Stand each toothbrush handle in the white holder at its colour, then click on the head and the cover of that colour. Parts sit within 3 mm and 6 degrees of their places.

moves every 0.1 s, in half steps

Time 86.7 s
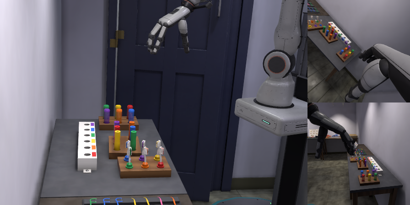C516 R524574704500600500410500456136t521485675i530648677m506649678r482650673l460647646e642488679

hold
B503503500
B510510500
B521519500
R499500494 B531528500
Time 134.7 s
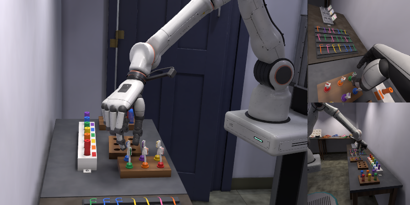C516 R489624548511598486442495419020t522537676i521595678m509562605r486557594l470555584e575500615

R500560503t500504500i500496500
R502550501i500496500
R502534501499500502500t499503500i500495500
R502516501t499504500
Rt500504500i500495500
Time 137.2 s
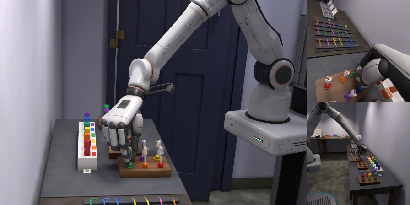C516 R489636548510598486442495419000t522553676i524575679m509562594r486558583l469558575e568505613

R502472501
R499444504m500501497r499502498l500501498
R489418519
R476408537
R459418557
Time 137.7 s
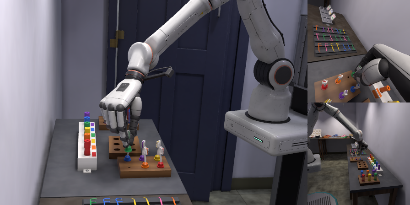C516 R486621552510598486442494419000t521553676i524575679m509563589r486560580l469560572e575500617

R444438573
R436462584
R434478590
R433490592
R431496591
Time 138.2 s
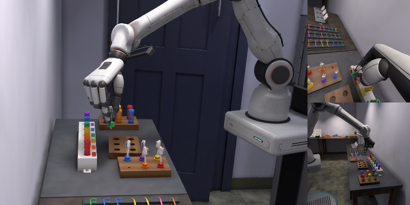C516 R471611571510598485442494419000t521553676i524575679m509563589r486560580l469560572e569503624

R431500591
R432502589
R438502586t502510497m500501500r500501499
R445504576
R459506557
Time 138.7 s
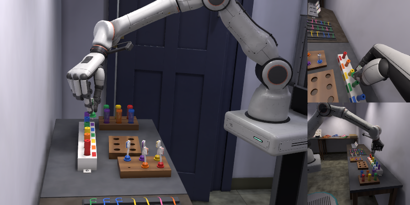C516 R451612597511598485442494419000t522553676i524575679m509564589r486561579l469560572e556513633

R474508536
R489504515
hold
hold
hold
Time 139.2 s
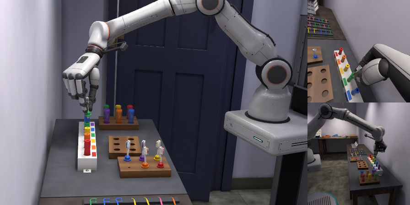C516 R447613601511598486442494419000t522553676i524575679m509564589r486561579l469560572e553516635

hold
hold
R502498497
hold
hold
hold
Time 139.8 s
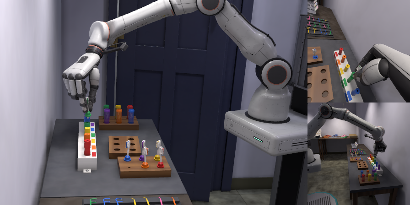C516 R447613601510598486442494419000t522553676i524575679m509564589r486561579l469560572e553516634

R502508501496500502500
R500516500493500502500
R500518500
R501510498
R503508500499500502500t503510497
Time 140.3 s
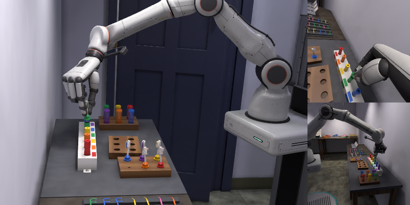C516 R447617601510598483442491419000t522553676i524575679m509564589r486561579l469560572e552517635

R503510500
R503514502
R504518501
R504518501
hold
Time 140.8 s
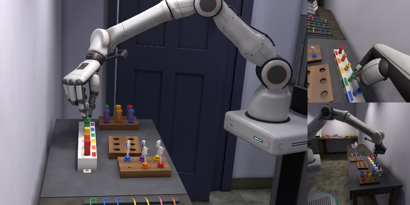C516 R447619601509598482442490419000t523554676i524575679m509564589r486561579l469560572e551518635

hold
R506516502t501511497i501488496l501500501
R508526503t502513496i502485495
R508534503t502514496i502485494
R507534500
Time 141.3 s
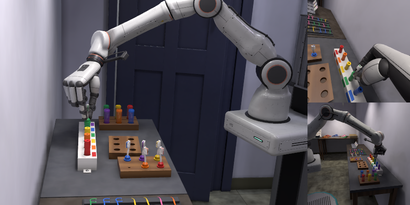C516 R447620601508598482442490419000t523554676i524575679m509564589r486561579l469560572e551519636

R509534501t499513496i502485494
hold
hold
Rt499506498i501491497m500499501r500500501
R506530499t499503499i501495498m500499502l501499501
R504516498t500501500i501498500m500500501l500500501
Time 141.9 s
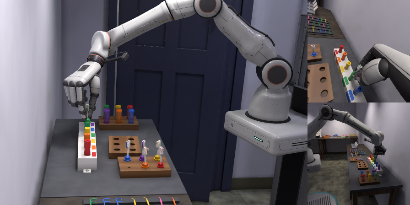C516 R447621602508598481442490419000t523554676i523576678m509563590r486561580l469559573e550519636

R501502496t500499500i500501500m500501499r500500499l500500499
R501500496l500501499
R502500497t500499500i499502500
Rt500498500i499502500
Rt500494500i499508500m500499502r500499502l500499502
R503496500t499486500i498515499m500500503r500498506l500498503
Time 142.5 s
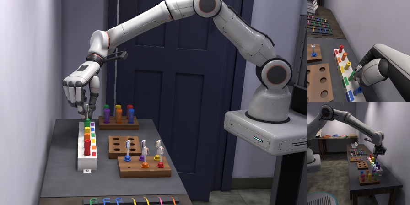C516 R447621601509598482442491419000t523551676i523579678m509564590r486560580l468560572e550519636

R503492500t498479500i498520499m500498506r500498505l501497508
R503478500t499485500m500498511r500498509l501498504
R503462500t500494500i500507500m500499507l501498507
R504436498502502501500t500501500m499502505r500499506l501499506
R510422493503504500500m499500503
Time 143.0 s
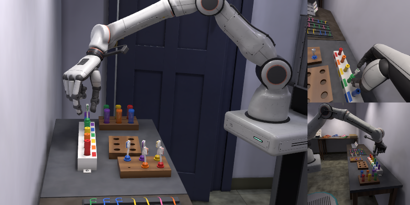C516 R447613601509598483441491419027t521533676i521599678m509563600r486557591l469556582e553516635

R535448466m500500503r500500503
R561490440501502498500m500500503
R574518425501504498500m500500503
R574522425
R573524427501502498500
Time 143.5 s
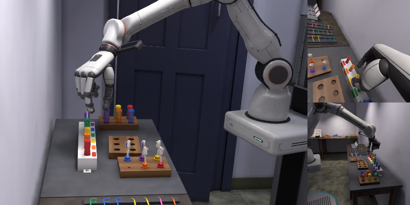C516 R462609586509598484439492421025t521534676i522599678m509562605r486557594l470556584e566504629

R572526429501502498500
R572528429500502500500
R572528429500504500500
R566526434
R557524445501502498500
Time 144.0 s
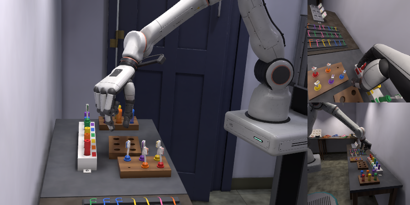C516 R481617567509598485436493423025t521534676i522599678m509562605r486557594l470556584e576498622

R540522462501502498500
R525516476498502499500
R513508489498502499500
hold
hold
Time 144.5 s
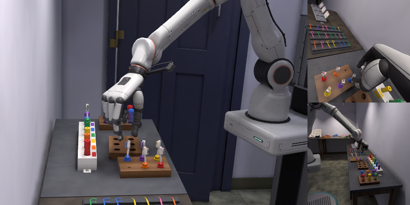C516 R487621561509598485435495424025t521534676i522599678m509562605r486557594l470556584e578497620

hold
hold
hold
R500500503
hold
